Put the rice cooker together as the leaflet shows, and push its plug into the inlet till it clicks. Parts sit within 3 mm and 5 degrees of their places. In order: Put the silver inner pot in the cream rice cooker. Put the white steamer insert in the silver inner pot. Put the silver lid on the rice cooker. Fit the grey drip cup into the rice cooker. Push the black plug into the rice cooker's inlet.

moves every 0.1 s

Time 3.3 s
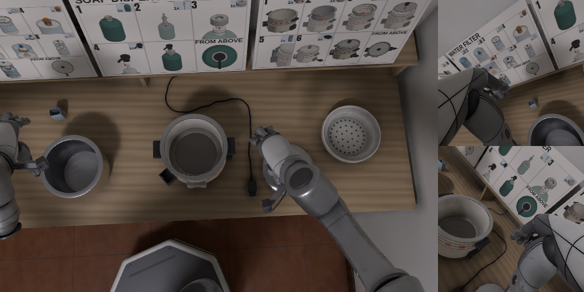C578 R531737292500600500459500591104t509490633i525612635m507613635r489613631e565633205 L396716295500600500541500409104t509510633i525388635m507387635r489387631e325680234

R500499498 L499499498
B496499495
B487498482
B475496465
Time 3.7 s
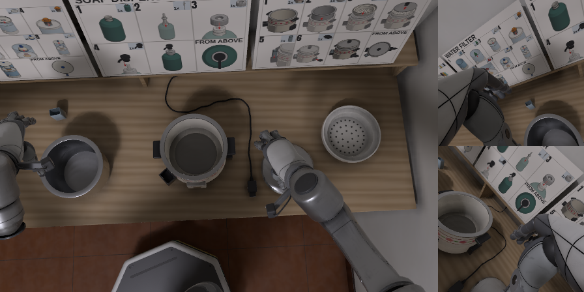C578 R536738287500600499462501592104t509490633i525612635m507613635r489613631e567633201 L401717295500600499538499407104t509510633i525388635m507387635r489387631e328680235

B463495449
L504496494 B455494437
B450494431
R498499499 B449494430
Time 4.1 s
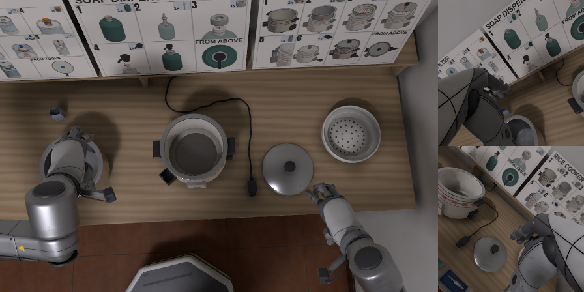C578 R567737252500600500479500598104t509490633i525612635m507613635r489613631e580633166 L435715284499600500521500402104t509510633i525388635m507387635r489387631e350680240

B452494434
B460495443
B470496458
B483498476
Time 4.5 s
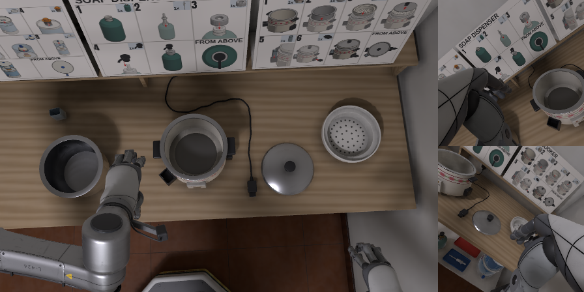C578 R586737221500600500493500600104t509490633i525612635m507613635r489613631e587632132 L460715272499600500507500400104t509510633i525388635m507387635r489387631e371680240

R498499502
hold
hold
hold
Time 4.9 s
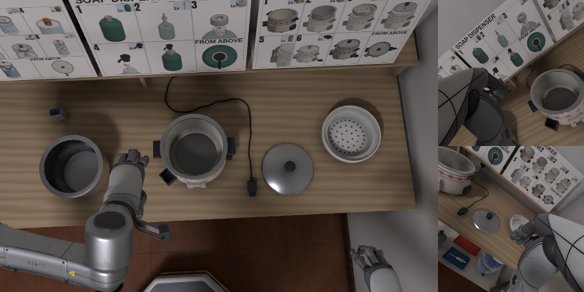C578 R585737222500600499494501600104t509490633i525612635m507613635r489613631e587632129 L460716273500600499506499400104t509510633i525388635m507387635r489387631e373680240

hold
hold
hold
hold
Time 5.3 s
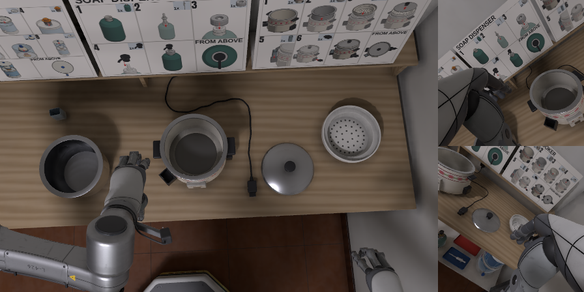C578 R586737221500600500494500600104t509490633i525612635m507613635r489613631e587633128 L460716272500600500506500400104t509510633i525388635m507387635r489387631e373680240

hold
hold
hold
Lr500502500
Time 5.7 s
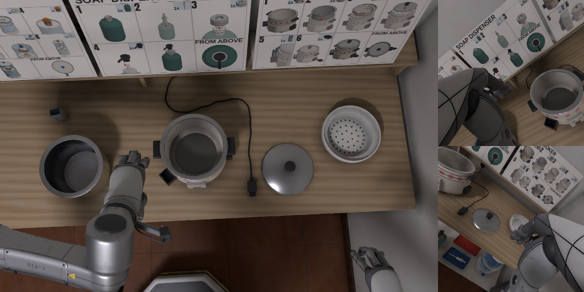C578 R586737221500600500494500600104t509490633i525612635m507613635r489613631e587633128 L460716272500600500506500400104t509510633i525388635m507387635r489387631e373680240

Lr499521500
Li501500500r499555485
Lr500562458
Lr501542444
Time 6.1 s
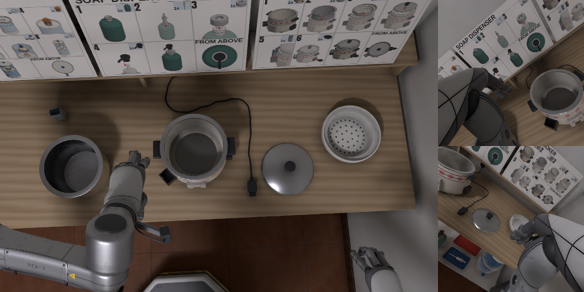C578 R586737221500600500494500600104t509490633i525612635m507613635r489613631e587633128 L460716272500600500506500400104t509510633i526388635m507387635r488451601e373680240

Lr502514459
hold
Lr501500495
L498500499t501496501i500502501m500502500r500500498
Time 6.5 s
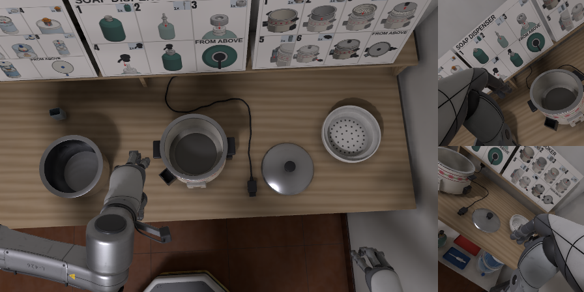C578 R586737221500600500494500600104t509490633i525612635m507613635r489613631e587633128 L460716272500600500506500400104t509510633i526388635m507387635r490457572e373680240

L492503499501502499500t501493501i500506501m500505500
L483507498503505499500t501491500i500509500m500508500
L470513498506508498500t502490500i500508499m500510500
L459518498507510497500t502490500i500505498m500511500
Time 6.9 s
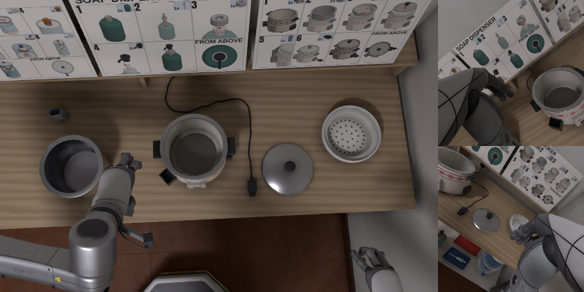C578 R586737221500600500494500600104t509490633i525612635m507613635r489613631e587633128 L452720272502600505498505400083t511498634i526399636m506398635r489457571e365684237

L451522498508513496500t502490500i500505499m500511500
L449524499509514496500t502490500i500507500m500511500
L448525499509514496500t502490500i500510500m500510500e436527448
Re501500503 L448525498509514496500t502490500i500510500m500510500e439523439
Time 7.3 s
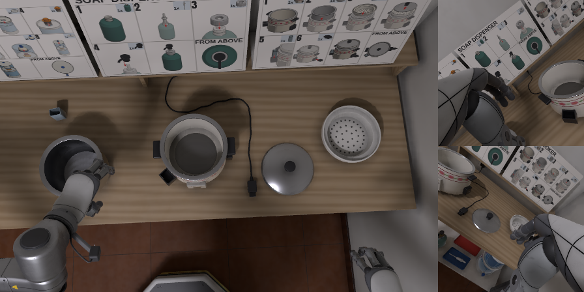C578 R586737221500600500494500600104t509490633i525612635m507613635r489613631e587633128 L432729272509598516479518404059t513485634i526409635m506412635r489457571e339695220

L447525498510515496500t502490500i500511500m500511500e444519433
L447526499510515495500t501491500i500511500m500511500e451515429
L447525500509515495500t501492500i500511500m500505500e459506429
Re500500502 L447526500509514495500t500498500i500505500m500505500e468500434
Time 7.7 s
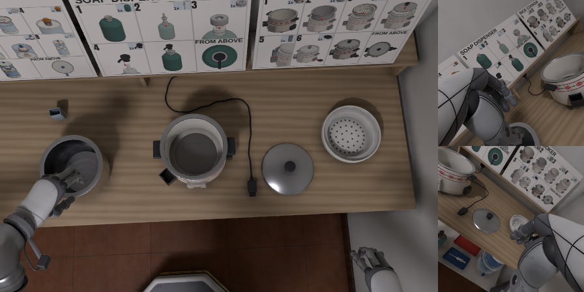C578 R586737221500600500494500600104t509490633i525612635m507613635r489613631e587633128 L412740273519595526461532414036t514474634i526423635m506423635r489457571e319701192

L447526500510514495500t500498500i500504500m500504500
L447525500510514496500i500501500m500502500
L447526500509514496500t501489498i499506499m500505498r500499498
L448526501509514495500t500499500i500502500m500501500r500499500
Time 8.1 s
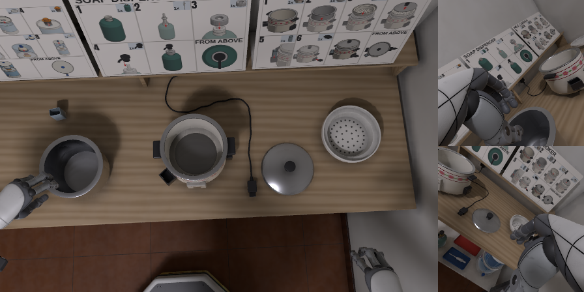C578 R586737221500600500494500600104t509490633i525612635m507613635r489613631e587633128 L391750273530589534447545428026t515469633i525427635m506428634r489456570e311699171

L451526501509514495500t500495499i500503500m500503499r500500499
L458526502508512496500t499504501i500499501m500498501r500501501
L475524503505508498500
L492519504503505499500i500499500r500500501
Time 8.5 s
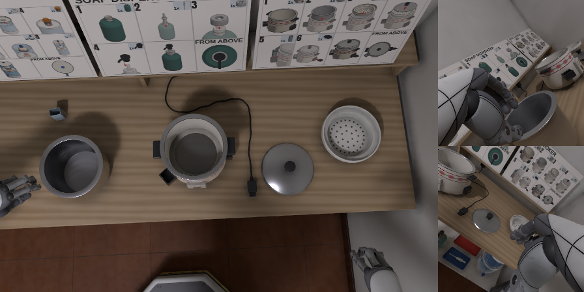C578 R585737221500600500494500600104t509490633i525612635m507613635r489613631e587633128 L377760274539584537439554442029t515472634i525427636m506427635r489457571e310700167

L501511503
hold
hold
hold
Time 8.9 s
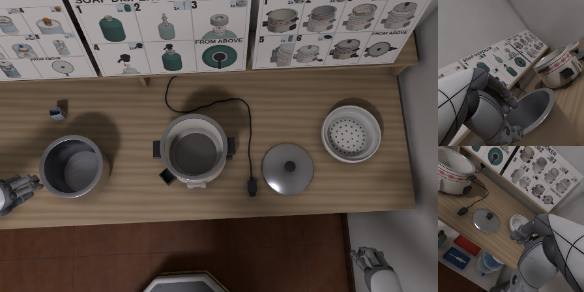C578 R586737221500600500494500600104t509490633i525612635m507613635r489613631e587633128 L378762275540584538439555443030t515472634i525426635m506426635r489457572e311702168

hold
hold
L500498499
hold
L501498498
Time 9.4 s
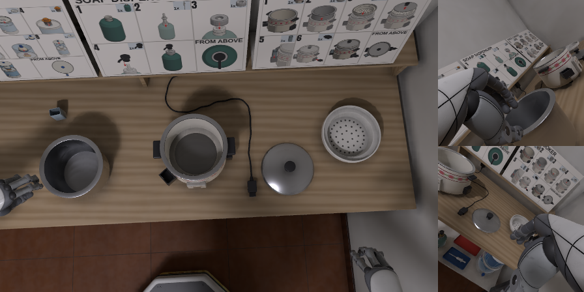C578 R586737221500600500494500600104t509490633i525612635m507613635r489613631e587633128 L377762275540584537439554443030t515472634i525426635m506426635r489457572e311702168

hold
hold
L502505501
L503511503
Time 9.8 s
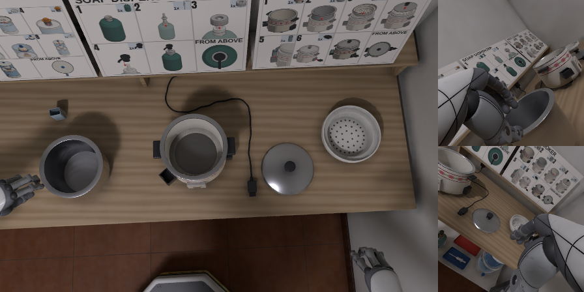C578 R586737221500600500494500600104t509490633i525612635m507613635r489613631e587633128 L378763275540584537439554443030t515472634i525426635m506426635r489457572e311703168

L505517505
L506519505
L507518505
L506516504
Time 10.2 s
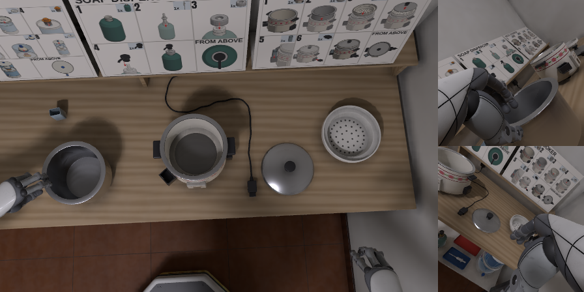C578 R586737221500600500494500600104t509490633i525612635m507613635r489613631e587633128 L380771278540584537439555443030t515472634i525426635m506426635r489457572e312709172

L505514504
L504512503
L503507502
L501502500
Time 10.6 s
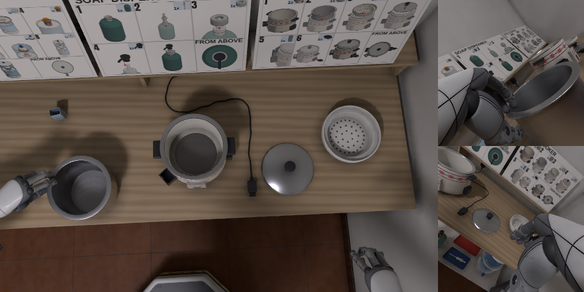C578 R586737221500600500494500600104t509490633i525612635m507613635r489613631e587633128 L382775279540584538439555443030t515472634i525426635m507425635r489457572e313714174

hold
hold
L498494497
L496486494m500502500
L494477490m500501500
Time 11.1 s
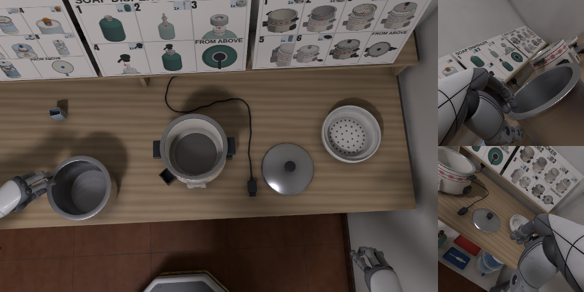C578 R586737221500600500494500600104t509490633i525612635m507613635r489613631e587633128 L381772278540584538439555443030t515472634i525426635m507426635r489457572e312712172

L494473485
L498473475
L504477466499500499500
L510484461
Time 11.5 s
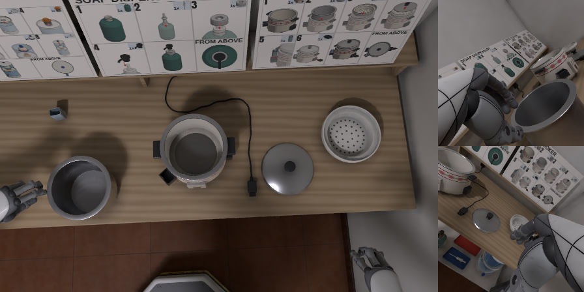C578 R586737221500600500494500600104t509490633i525612635m507613635r489613631e587633128 L380762269540584537439554442030t515472634i525426635m506427635r489457572e310703164

L513494463
L514510479
L512523497
L511528508
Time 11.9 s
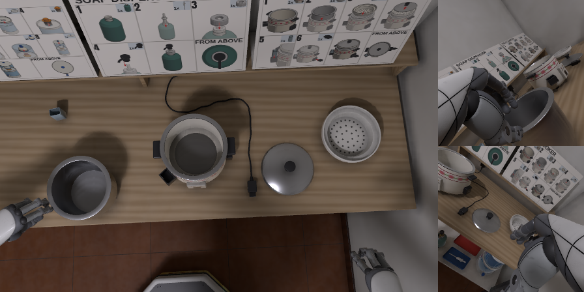C578 R586737220500600500494500600104t509490633i525612635m507613635r489613631e587633129 L386765260540584537439555442030t515472634i525426635m506427635r489457572e309708157

L509527509
L508522506
L506516503
L503508501
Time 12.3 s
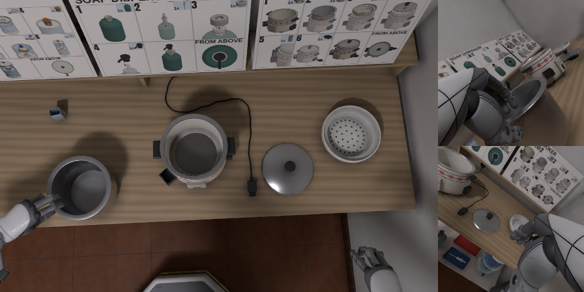C578 R586737221500600500494500600104t509490633i525612635m507613635r489613631e587633128 L389775263540584537439555442030t515472634i525426635m506427635r489457572e311718161

hold
hold
Lt500498500i500501500m500502500
Lt501495500i500504500m500505500
Li500504500
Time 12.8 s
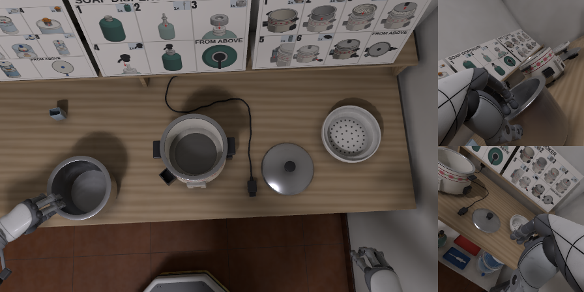C578 R586737221500600500494500600104t509490633i525612635m507613635r489613631e587633128 L389775264540584537439554442024t515469634i525429635m506430635r489457572e311718161

Lt501496500i500505500m500505500
Lt501496500i500505500m500505500
Lt501496500i500505500m500505500
Lt501496500i500505500m500505500
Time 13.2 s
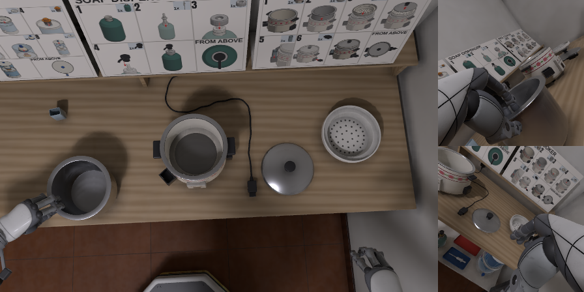C578 R586737221500600500494500600104t509490633i525612635m507613635r489613631e587633128 L389775264540584537439554442013t516464634i525435635m506436635r489457572e311718161

Lt501496500i500505500m500505500
Lt501496500i500505500m500505500
Lt501496500i500505500m500500499
Lt501496500i500506500m500499499
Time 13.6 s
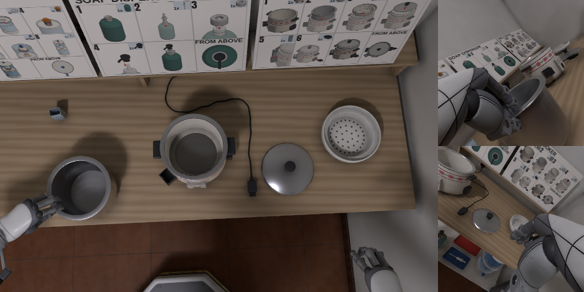C578 R586737221500600500494500600104t509490633i525612635m507613635r489613631e587633128 L389775264540584537439554442005t517461634i526440636m507439635r489457572e311718161

Lt500495499i499503499m500504499
Lt501484494i498508496m500510496r500500497
Lt503474488i497514493m499515493
L500498499t503471486i497515493m499515492r500500497
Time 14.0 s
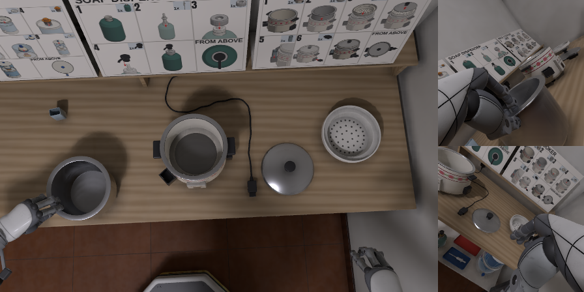C578 R586737221500600500494500600104t509490633i525612635m507613635r489613631e587633128 L389776264540584537439554442000t517458633i526441635m507441635r489457569e311718161

L501491500t503472487r500500497
L503483500t503473488r500500497
L510474502t503474488i496515493m496515492r500500497
L517468505t503474488r500499497
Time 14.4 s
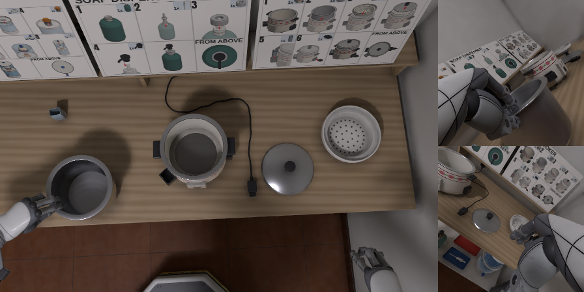C578 R586737221500600500494500600104t509490633i525612635m507613635r489613631e587633128 L391768265540584537439554442000t517457633i526441635m508441635r489456565e311715162

L527463509t503474488r500499497
L534461511t503474488i497516493r500499497
L539460512t503474488r500499497
L539460512t503474488
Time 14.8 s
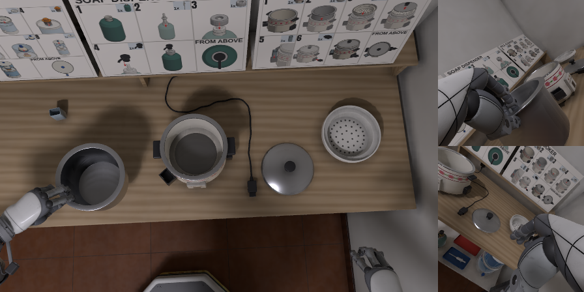C578 R586737221500600500494500600104t509490633i525612635m507613635r489613631e587633129 L405753270539584536439554442000t517457633i526441635m506441635r489455561e312712171

L539461512t503474488r500499499
L539461513t502474488r500499499
L541463513t502474488
L543466514t502474488
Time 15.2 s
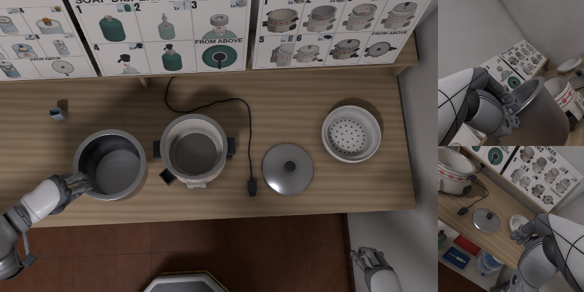C578 R586737221500600500494500600104t509490633i525612635m507613635r489613631e587633128 L422739275540584536439554442000t517457633i527441635m506441635r489454560e317711186

L545472515t502474488
L548476516t502474488
L549483516t502474488
L551488517t502474488m499515491
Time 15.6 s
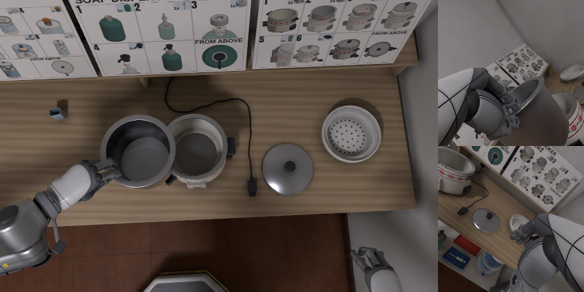C578 R586737221500600500494500600104t509490633i525612635m507613635r489613631e587633128 L441731283540584536439553442000t517457633i527441635m506441635r489454560e328714205

L552493517t502474488
L552496517t502474488m501516491
L548498516t502474488
L544499514t502474488
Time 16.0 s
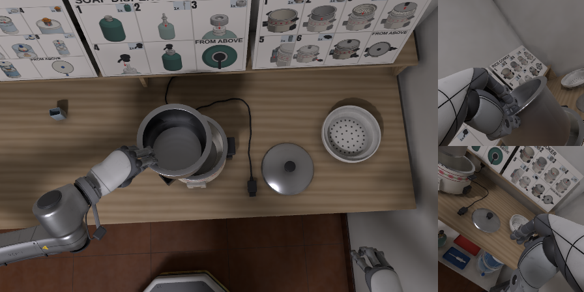C578 R586737221500600500494500600104t509490633i525612635m507613635r489613631e587633128 L462730290539585536439553442000t517457633i527441635m510441636r489454560e345720222

L531502510t501475489i495516493m497515491
L518504506t502475489
L506504502t502475489m495515491
L501501500t502475489
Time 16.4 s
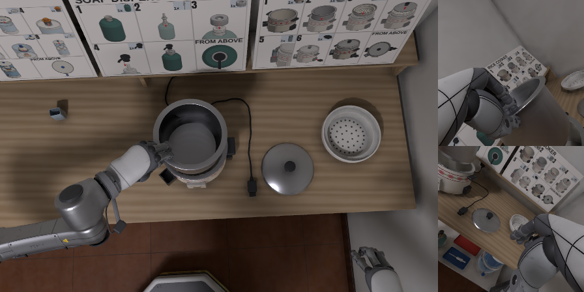C578 R586737221500600500494500600104t509490633i525612635m507613635r489613631e587633128 L470731293539584536439554442000t518456633i525441635m506442635r489454560e354724227

Lt502476489m497516491
Lt502475489
L499499499501500500500t501475489
Lt501475489i498518492m504514491
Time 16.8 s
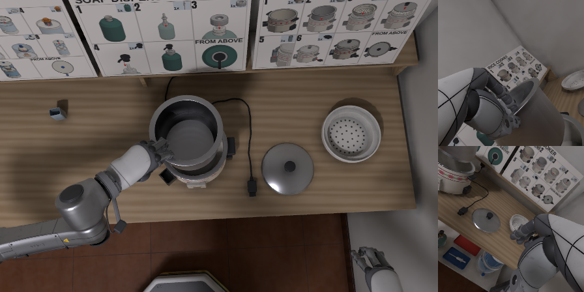C578 R586737221500600500494500600104t509490633i525612635m507613635r489613631e587633128 L470731293539584537439554442000t517457633i524440636m502443635r489454560e355724227

L500501497502500500500t501475489
L502506493502500500500t500475489
L505512491502500501500t500475489i494515493m496515491
L505516492502500501500t501475489i494513494m495516491
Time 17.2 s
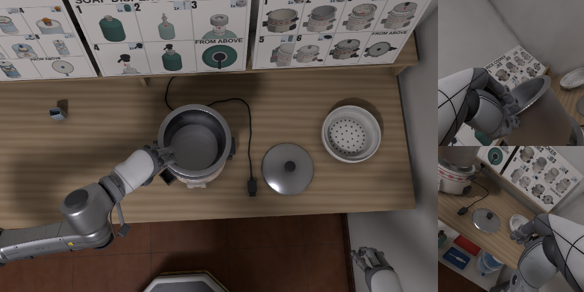C578 R586737221500600500494500600104t509490633i525612635m507613635r489613631e587633128 L472735291538584539438554443000t517457633i526442635m510441635r489454560e356727227

L504519494t501475489
L501521496t501476489i496515493e502515495
L499524498t501476489m496516490e501517493
L498527498501500499500t501476489
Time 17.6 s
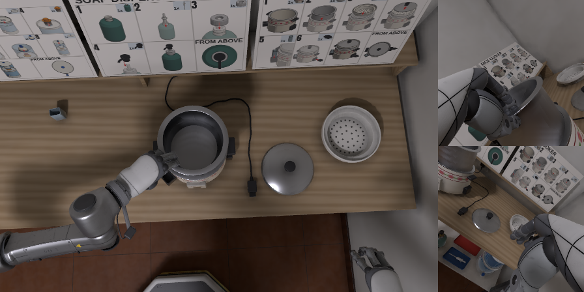C578 R586737221500600500494500600104t509490633i525612635m507613635r489613631e587633128 L472745290538584539438554443000t517457633i525441635m510443635r489454560e357734225

L499531498t501476489m496514491
L499534498502500498500t501476489
L499532498t501476489
L499526498t501476489
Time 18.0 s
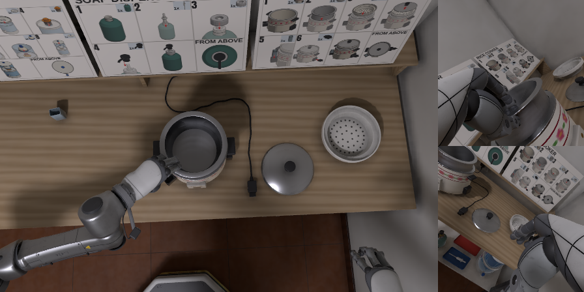C578 R586737221500600500494500600104t509490633i525612635m507613635r489613631e587633128 L472758290539583540439556444000t517457633i525441635m510443635r489454560e358746219

L499518499501500499500t501476490
L499513498t501476490
L499508498t501476490m496515492
Lt501476489m496515491
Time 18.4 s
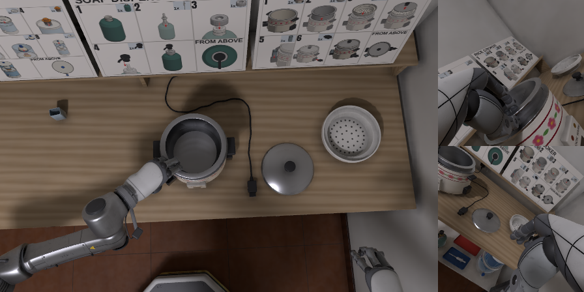C578 R586737221500600500494500600104t509490633i525612635m507613635r489613631e587633128 L472763290539582541439556444000t517457633i525440635m506443635r489454560e360751216

Lt501476489
Lt501476489
Lt501476489
Lt501476490
Lt500476490
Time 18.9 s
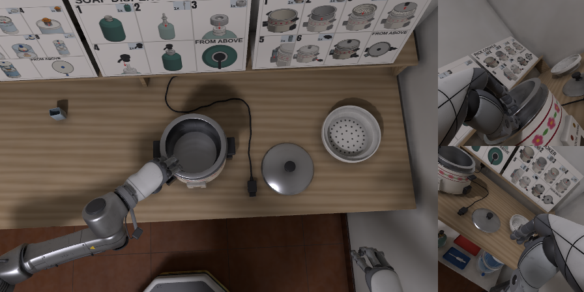C578 R586737221500600500494500600104t509490633i525612635m507613635r489613631e587633128 L472763290539583541439556444000t517457633i525440635m504443635r489454560e360751216

L498498499t500476490
Lt500476490
L498498498t500476490
Lt500476490
Lt499476490
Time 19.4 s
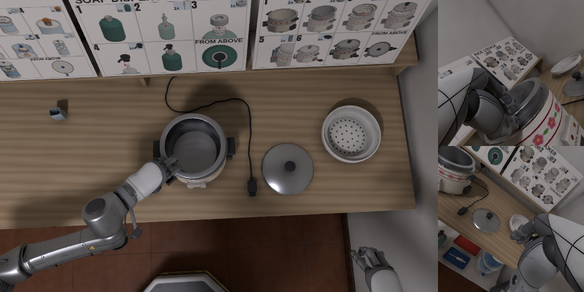C578 R586737221500600500494500600104t509490633i525612635m507613635r489613631e587633128 L472763290539582541439556444000t517457633i525440635m504443635r489454560e359751216

Lt499476490
Rr500498500 Lt499476490
Rr499479500 Lt499476490
Ri501500500r499445485 Lt498476490
Rr500438458 Lt498476490
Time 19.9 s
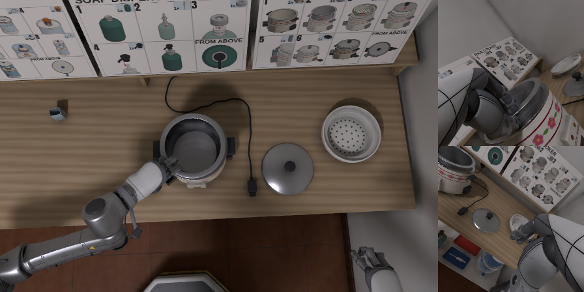C578 R586737221500600500494500600104t509490633i525612635m507613635r488585630e587633128 L472763290539582541439557444000t517457633i525440635m504443635r489454560e359751216

Rr501458444 Lt498476490
Rr502486459 Lt498476490
Lt498476490
Rr501500495 Lt497477490
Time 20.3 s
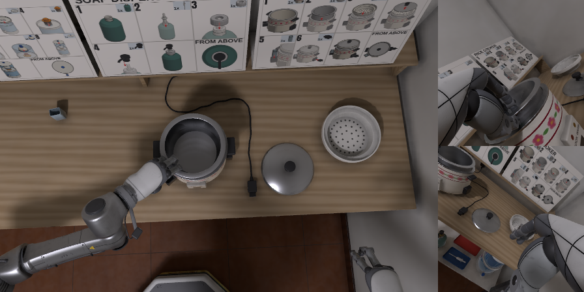C578 R586737221500600500494500600104t509490633i526612635m507613635r489543573e587633128 L472763290539582541439557444000t517457633i525440635m504443635r489454560e359751216

R499499499t501504501i500498501m500498500 Lt498482493i498513495m501513493
R499502505501501500500t501507501i500494501m500495500 L498497498t499494498i500504499m501504498
R500506512502503499500t501509500i500491500m500492500 L497495497t500501500i500499500m500499500
R501512523504506499500t502510500i500492499m500490500 L497494496
